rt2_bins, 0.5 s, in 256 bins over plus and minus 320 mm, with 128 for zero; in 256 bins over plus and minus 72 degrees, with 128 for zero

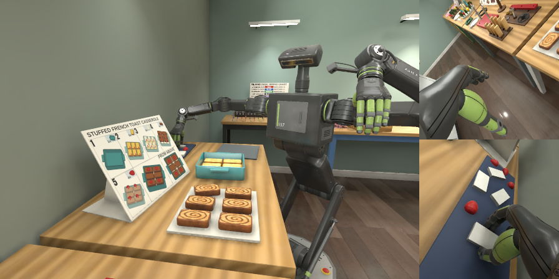R 354 -620 885, 0 0 -100, 81 58 0, 41, tips 15 19 124, 24 75 126, 6 75 125, -9 40 66, -22 39 60. L 351 369 1140, 1 0 -100, -91 -42 -1, 96, tips 15 12 123, 21 -106 124, 4 -106 125, -13 -107 122, -28 -104 102. Base. Camera 1073 588 1247, -61 -76 -23, -78 63 0

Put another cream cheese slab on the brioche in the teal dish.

0 128 128 128 128 128 128 172 128 130 128 128 127 128 128 127 128 128 128 127 128 128 127 128 128 128 128 128 128 0 128 128 128 128 128 128 128 128 128 128 128 128 128 128 128 128 128 128
